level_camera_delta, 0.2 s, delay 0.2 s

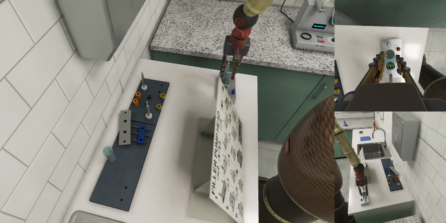R 265 680 718, 2 100 9, 99 0 -16, 35. Base. Camera 779, -1 81 59, 100 1 0

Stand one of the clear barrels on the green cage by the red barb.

R499501497500500500495
